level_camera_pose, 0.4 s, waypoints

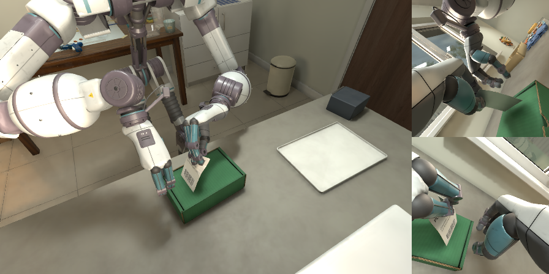R -140 498 365, -1 100 0, 42 0 -91, 30, tips 21 33 153, 30 83 155, 6 84 155. L -45 474 412, -7 64 -76, 55 66 51, 0, tips 21 -50 153, 27 -64 155, 6 -62 154. Base. Camera 1420, -3 69 72, 100 5 0
R465624341499600500542500409030t500500500i500500500m500500500 L489619353493564424555566551000t500500500i500500500m500500500 B500500500

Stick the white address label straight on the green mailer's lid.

R465624341499600500542500409031 L489621354494562422556567549000t503481493i502515494m501507496
